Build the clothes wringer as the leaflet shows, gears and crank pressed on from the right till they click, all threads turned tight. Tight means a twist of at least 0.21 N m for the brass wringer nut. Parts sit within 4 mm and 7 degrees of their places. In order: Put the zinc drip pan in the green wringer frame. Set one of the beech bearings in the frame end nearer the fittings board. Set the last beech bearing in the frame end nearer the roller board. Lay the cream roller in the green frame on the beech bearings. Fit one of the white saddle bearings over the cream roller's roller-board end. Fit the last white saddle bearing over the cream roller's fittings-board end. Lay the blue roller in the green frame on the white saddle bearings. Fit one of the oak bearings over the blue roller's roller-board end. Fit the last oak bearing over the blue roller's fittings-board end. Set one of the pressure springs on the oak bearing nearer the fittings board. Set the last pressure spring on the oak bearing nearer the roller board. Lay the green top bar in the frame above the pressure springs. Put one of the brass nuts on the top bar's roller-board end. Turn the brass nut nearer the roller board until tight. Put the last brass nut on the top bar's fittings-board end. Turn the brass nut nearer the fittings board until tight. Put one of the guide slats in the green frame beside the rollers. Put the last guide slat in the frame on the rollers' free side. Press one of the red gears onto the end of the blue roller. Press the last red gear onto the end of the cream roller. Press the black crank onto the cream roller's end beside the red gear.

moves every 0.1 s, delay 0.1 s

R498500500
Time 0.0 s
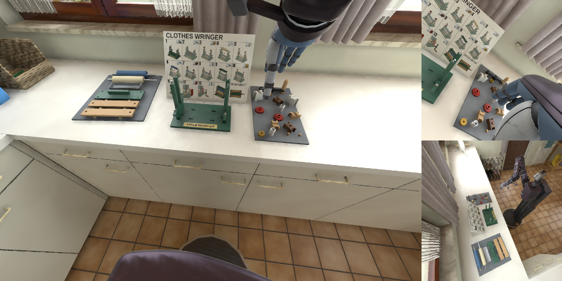C552 R528541321500600500529500596081t513490603i518589604m503590605r489590602l476588586e574490255 E517552

E490499
E466495
E432491
E398487
E376484
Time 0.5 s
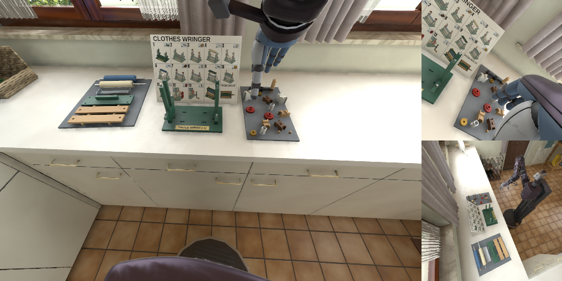C551 R514542324500600500514500599081t513490603i518589604m503590605r489590602l476588586e569490266 E508551

E372483
E387485
E417489
hold
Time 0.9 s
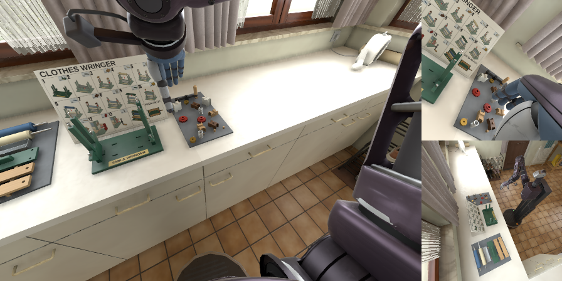C547 R467543319500600500464500593081t513490603i518589604m503590605r489590602l476588586e543491295 E479547

hold
hold
hold
hold
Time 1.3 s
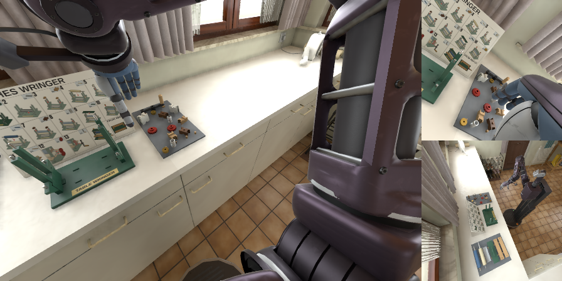C546 R457543315500600500454500589081t513490603i518589604m503590605r489590602l476588586e536492300 E472546

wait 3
Rr500495501l500499500
Ri501500500m501500500r500472498l501485506
Ri502500500m502500500r501448478l504459500
Rr502454460l506448479
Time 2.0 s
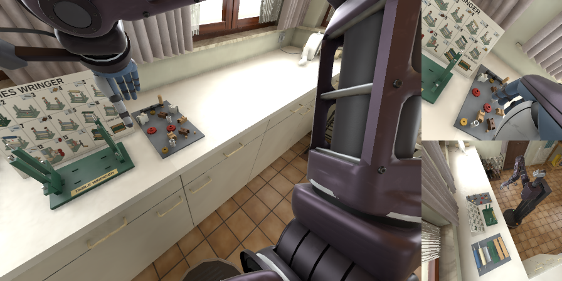C546 R457543315500600500454500589081t513490603i518589604m504590605r490571602l477578590e536492300 E472546

Rr501475459l504464462
Rr501494477l501486466
Rl500500484
Rr500500496l501500495
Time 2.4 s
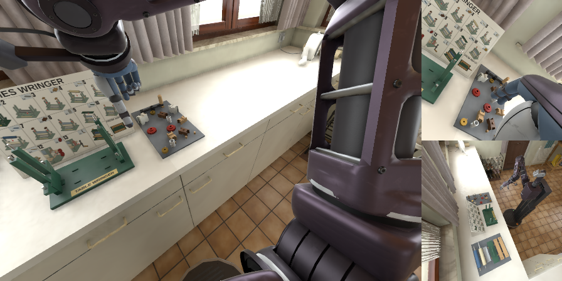C546 R457543315500600500454500589081t513489603i520589604m505590605r492533559l482533553e536492300 E472546

R497502504t500510501i500487501m500489500l501500497
R492506515500499500500t500512501i500485501m500488500
R486512529500498500500t500514501i500487500m500488500r500500499
R480517542500498500500t500512500i500489500m500488500
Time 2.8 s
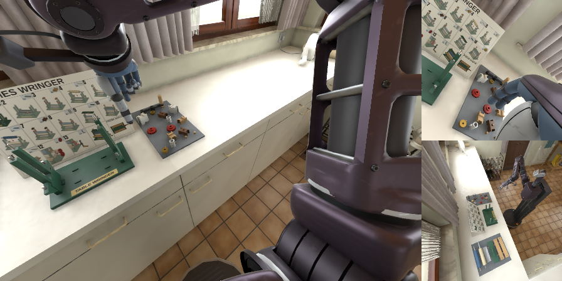C546 R454545320500600500453500588063t513501605i520574605m505578605r492534556l482533550e533494303 E472546

R476521549500497500500t500512500i500488500m500488500e479520521
R474522552501497500500t500512500i500488500m500488500
R474522553501497500500t500511500i500488500m500488500
R475523553501497500500t500510500i500488500m500488500
